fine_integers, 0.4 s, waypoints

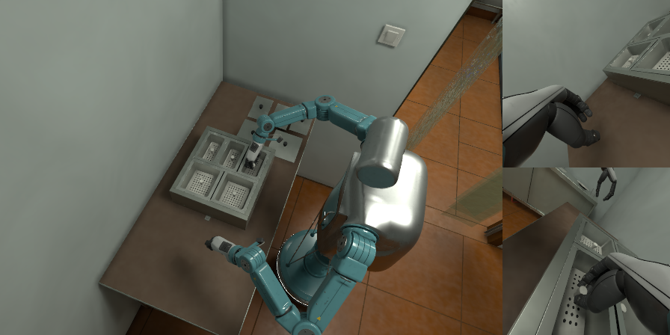R 516 -138 98, -6 2 -100, 28 96 0, 12, tips 15 31 125, 21 60 127, 4 56 125. L 491 332 208, 20 -3 -98, -97 14 -20, 28, tips 15 -25 125, 22 -69 125, 4 -69 126. Base. Camera 327 658 1426, 12 -50 -86, -93 -35 7
51641,-13782,9842,-4367,-30482,-202,1199,1516,3105,12452,2120,6002,12699,441,5608,12475,49095,33237,20780,-19680,22638,-2373,2832,1486,-2526,12483,2167,-6857,12533,448,-6858,12552,0,0,0

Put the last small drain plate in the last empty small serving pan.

51509,-13826,12784,-4355,-30470,-190,2647,1501,2313,12451,2125,7012,12534,439,6781,12464,49141,33229,20757,-19681,22640,-2372,2871,1504,-2477,12485,2163,-6930,12532,451,-6856,12550,7,-8,0
